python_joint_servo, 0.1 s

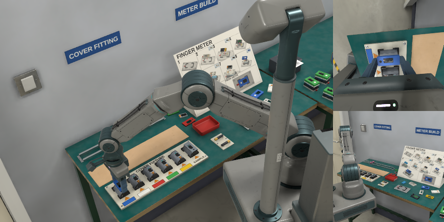R joints -75 52 2 77 -2 51 144, 212 603 55, 1 1 -100, 92 40 1, 59. Torso joints 531. Base. Camera -796 545 1174, 77 -11 -63, -21 -98 -8
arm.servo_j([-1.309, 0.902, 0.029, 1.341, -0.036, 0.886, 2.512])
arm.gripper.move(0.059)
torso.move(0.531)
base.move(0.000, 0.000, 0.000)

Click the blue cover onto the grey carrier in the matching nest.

arm.servo_j([-1.306, 0.915, 0.027, 1.346, -0.036, 0.870, 2.509])
arm.gripper.move(0.049)
